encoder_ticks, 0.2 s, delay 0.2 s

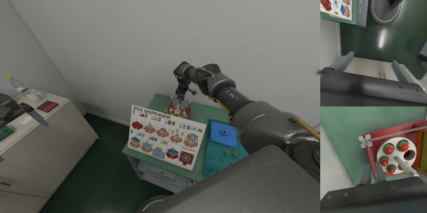R joints 82 21 -123 30 -64 26 58, 657 -416 122, 0 0 -100, -74 67 0, 14. L joints 139 39 -123 124 -70 31 -145, 430 280 439, 0 0 -100, -71 71 0, 110. Torso joints 897. Base. Camera 124 -31 753, 63 -26 -73, -38 -93 0
2984,2290,654,2384,1317,2343,2713,14,3629,2487,653,3461,1251,2399,400,110,897,0,0,2048

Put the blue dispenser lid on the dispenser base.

2989,2292,657,2390,1312,2339,2713,14,3629,2487,653,3461,1252,2399,400,110,897,0,0,2048
